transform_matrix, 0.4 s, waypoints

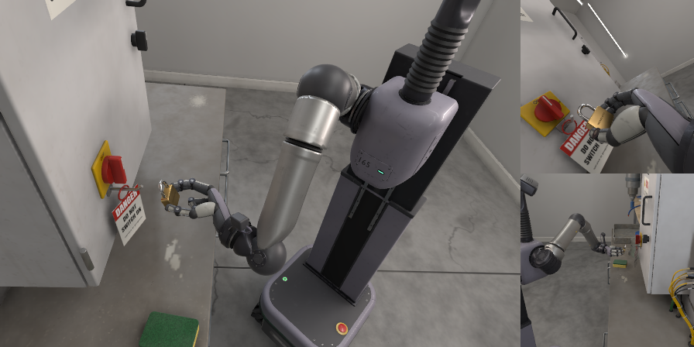R 536 -209 1065, 67 -75 1, -75 -67 1, 34, tips 13 16 104, 20 62 105, 5 63 105, -9 36 47. Camera 765 151 1531, -59 -44 -68, -67 73 11
matrix: 0.002 -0.746 0.666 0.536 0.020 -0.665 -0.746 -0.209 1.000 0.015 0.013 1.065; gripper: 0.034; thumb: 0.013 0.016 0.104; index: 0.020 0.062 0.105; middle: 0.005 0.063 0.105; ring: -0.009 0.036 0.047

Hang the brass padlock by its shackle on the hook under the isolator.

matrix: -0.029 -0.723 0.691 0.547 0.037 -0.691 -0.722 -0.212 0.999 0.005 0.047 1.073; gripper: 0.020; thumb: 0.016 0.040 0.098; index: 0.019 0.049 0.102; middle: 0.005 0.052 0.102
